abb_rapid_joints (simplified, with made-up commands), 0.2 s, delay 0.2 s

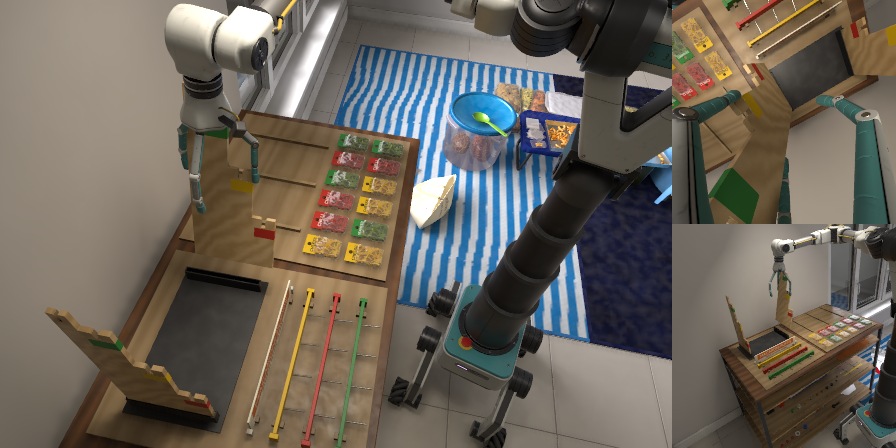R joints 57 98 -60 103 91 -80 51, 413 -654 361, 12 -2 -99, 72 -69 10, 135, tips 0 -79 200, 54 31 203, -69 41 200. Torso joints 534. Base. Camera 862 -194 1020, -57 -25 -79, -45 89 4
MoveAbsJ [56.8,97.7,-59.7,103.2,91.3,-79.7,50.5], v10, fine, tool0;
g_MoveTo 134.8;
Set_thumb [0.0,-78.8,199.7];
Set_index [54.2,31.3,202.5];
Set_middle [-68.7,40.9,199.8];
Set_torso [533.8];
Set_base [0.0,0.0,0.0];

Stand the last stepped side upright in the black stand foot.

MoveAbsJ [55.7,95.4,-60.6,97.7,90.6,-78.1,47.4], v150, fine, tool0;
g_MoveTo 120.1;
Set_thumb [1.0,-66.8,201.5];
Set_index [53.8,31.2,202.5];
Set_middle [-56.0,26.3,201.8];
Set_base [-0.2,0.1,0.0];
